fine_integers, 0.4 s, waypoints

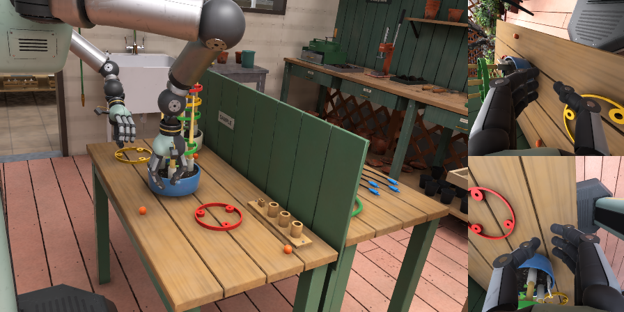R 360 -180 854, -3 0 -100, -99 14 3, 17, tips 0 -18 145, 23 16 147, 0 17 147, -23 17 146. L 344 230 828, -4 -74 -67, -25 65 -71, 24, tips 0 21 145, 23 -20 146, 0 -20 147, -23 -20 146. Base. Camera -14 -1139 1363, 49 79 -38, 87 -49 10
36041,-17969,85404,20475,-23548,-343,1729,0,-1834,14469,2303,1629,14654,0,1666,14654,-2303,1679,14637,34350,23042,82810,3233,-27309,12117,2372,0,2148,14500,2303,-1965,14644,0,-1994,14652,-2303,-1976,14621,0,0,0

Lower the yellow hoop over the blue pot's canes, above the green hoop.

36153,-20023,84438,20435,-23583,-277,1799,0,-1880,14427,2303,1602,14619,0,1737,14639,-2303,1570,14624,35202,25144,80735,-3973,-29876,6424,2411,0,2159,14521,2303,-1932,14642,0,-1999,14688,-2303,-1968,14627,-16,39,7
